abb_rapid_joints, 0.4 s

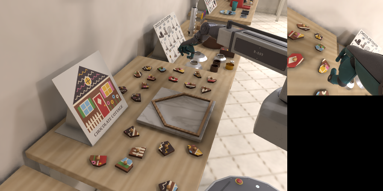R joints 14 88 71 10 -52 -17, 696 -116 99, 0 0 -100, 100 -1 0, 10, tips 17 27 104, 18 68 105, 6 36 87, -9 32 78, -18 33 70. Torso joints 670. Base. Camera -98 1014 721, 59 -59 -55, -69 -72 4
MoveAbsJ [13.8,87.8,71.3,10.2,-52.0,-17.2], vmax, fine, tool0;
g_MoveTo 9.9;
Set_thumb [17.2,27.4,103.9];
Set_index [17.6,68.2,105.0];
Set_middle [6.3,36.4,87.1];
Set_ring [-8.8,31.8,78.0];
Set_little [-18.2,32.5,70.2];
Set_torso [669.6];
Set_base [0.0,0.0,0.0];

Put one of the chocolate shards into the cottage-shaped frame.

MoveAbsJ [6.8,86.4,102.4,-6.2,-49.8,10.3], vmax, fine, tool0;
g_MoveTo 9.8;
Set_thumb [17.1,27.5,104.1];
Set_index [16.9,68.3,104.9];
Set_middle [6.2,36.7,86.8];
Set_ring [-8.8,31.7,77.6];
Set_little [-17.4,32.9,70.7];
